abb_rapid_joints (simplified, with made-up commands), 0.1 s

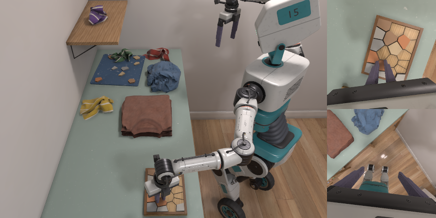R joints 153 8 -116 74 -28 99 -124, 370 -30 373, 0 0 -100, 0 -100 0, 128. L joints 91 124 -90 67 97 -88 -76, 71 761 35, 14 -5 -99, -32 -95 0, 18. Torso joints 268. Base. Camera -351 1151 1060, 53 -52 -67, -70 -72 0
T_ROB_R: MoveAbsJ [153.3,8.0,-116.2,73.7,-27.7,99.4,-124.3], v10, fine, tool0;
T_ROB_R: g_MoveTo 128.0;
T_ROB_L: MoveAbsJ [91.4,124.2,-90.4,66.6,96.9,-88.5,-76.2], v10, fine, tool0;
T_ROB_L: g_MoveTo 18.2;
Set_torso [268.3];
Set_base [0.0,0.0,0.0];

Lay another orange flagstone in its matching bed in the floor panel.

T_ROB_R: MoveAbsJ [153.3,8.1,-116.2,73.7,-27.7,99.4,-124.4], v10, fine, tool0;
T_ROB_L: MoveAbsJ [90.5,124.4,-88.6,67.3,97.0,-89.6,-75.5], v80, fine, tool0;
Set_base [0.1,0.0,0.0];
